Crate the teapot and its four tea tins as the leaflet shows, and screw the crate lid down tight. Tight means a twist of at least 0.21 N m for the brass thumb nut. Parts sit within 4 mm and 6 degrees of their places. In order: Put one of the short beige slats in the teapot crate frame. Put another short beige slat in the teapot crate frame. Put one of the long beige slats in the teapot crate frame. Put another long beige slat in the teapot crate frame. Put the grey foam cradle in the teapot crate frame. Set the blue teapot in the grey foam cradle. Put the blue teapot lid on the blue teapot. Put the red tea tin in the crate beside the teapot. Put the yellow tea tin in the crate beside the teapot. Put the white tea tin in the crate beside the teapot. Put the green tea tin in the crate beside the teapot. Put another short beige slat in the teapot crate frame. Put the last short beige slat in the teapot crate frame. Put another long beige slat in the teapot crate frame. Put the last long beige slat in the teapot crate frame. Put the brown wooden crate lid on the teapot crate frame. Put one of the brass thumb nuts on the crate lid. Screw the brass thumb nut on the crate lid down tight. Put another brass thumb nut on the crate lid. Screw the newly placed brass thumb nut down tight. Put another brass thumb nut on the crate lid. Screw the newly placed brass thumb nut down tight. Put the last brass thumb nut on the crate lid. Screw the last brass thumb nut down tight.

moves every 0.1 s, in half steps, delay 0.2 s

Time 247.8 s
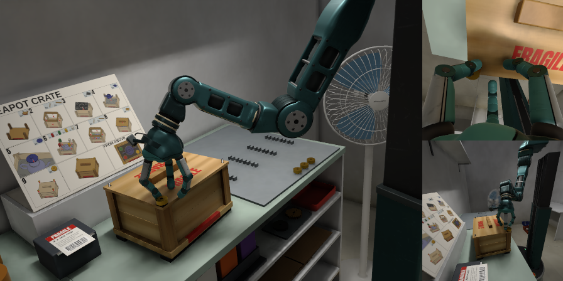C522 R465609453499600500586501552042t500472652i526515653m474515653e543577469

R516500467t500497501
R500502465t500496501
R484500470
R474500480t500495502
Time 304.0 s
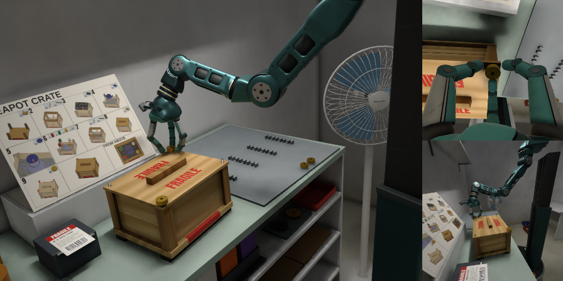C522 R457609522499600500590500543031t500477652i521512652m480512653e531565500

Rt500505497i493496496m509495495
Rt500516491i479488487m523487486
Rt500525485i469482477m534481476
Rt500528483i466481473m536479472
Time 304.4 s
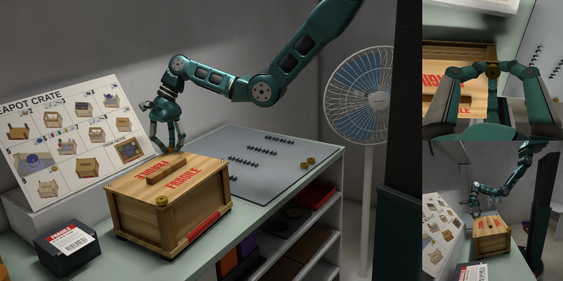C522 R457609522499600500590500543024t500481653i518510653m482510653e531565500

Ri467481474
hold
Rm534480473
R498498500500502500500
R500498500500522500500
R500498500500546500500
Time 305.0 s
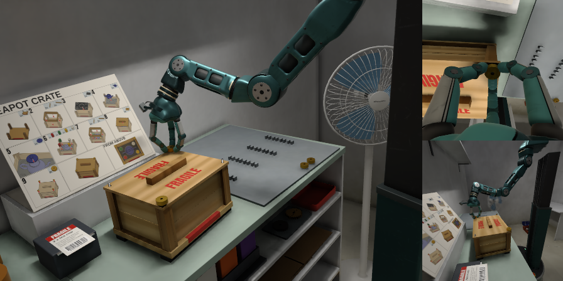C522 R457610522500600500591500541021t500482652i516509652m484509652e531565500

R500498500500558500500
R498498500502560500500
R498498500502560500500
R498498500500556500500
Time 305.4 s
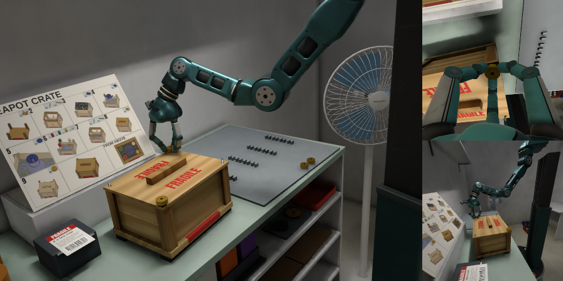C522 R457610522500600500600500502021t500482652i516509651m484510652e533568496

R498498500500538500500
hold
R500498502
hold
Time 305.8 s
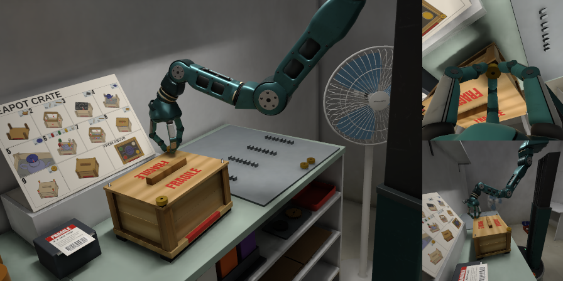C522 R457610521500600500598500481020t500483651i517510652m484509652e534569494

Rt500520488i473484482m526484482
Rt500507497i490494496m510494496
Rt500499500i500500501m499500500
Rt500499500i501500500
Rt500498499i501501499m499501499
Rt500498499i502501499m499500499
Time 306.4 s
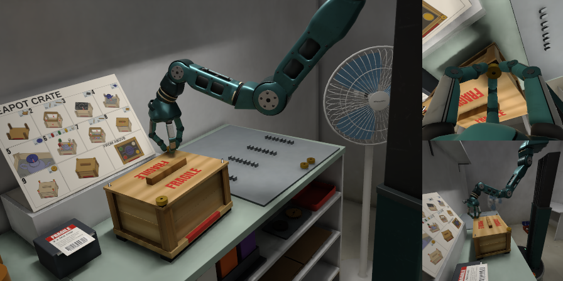C522 R457609522500600500598500481024t500481652i519511653m482510653e533569494

R502502500t500495500i505503500m496502499
Rt500492501i505503501m493504500
Ri504502500
Ri502501500m497502500
